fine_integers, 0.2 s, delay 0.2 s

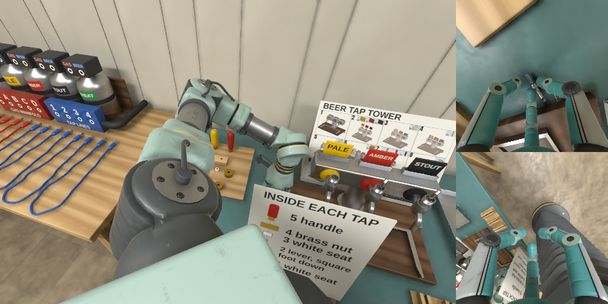R 395 -259 371, 0 0 -100, -99 14 0, 24, tips 0 -20 147, 17 10 147, -17 10 146. L 379 426 15, -8 5 -100, 61 79 0, 10, tips 0 17 146, 10 -6 145, -9 -6 146. Base. Head 67 44. Camera 58 76 664, 28 66 -70, 92 -40 0
39527,-25888,37056,20518,-23742,-31,2360,0,-1997,14694,1697,1032,14651,-1703,963,14636,37915,42618,1494,-9889,-28878,-400,1019,0,1712,14623,983,-636,14488,-860,-593,14557,0,0,0,11623,7696

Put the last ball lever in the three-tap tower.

39542,-25866,37054,20521,-23743,-32,2329,0,-2024,14692,1626,993,14634,-1692,968,14640,37938,42686,3458,-9889,-28880,-399,0,0,912,14323,943,-353,14483,-556,79,14271,-1,1,-5,11603,7696
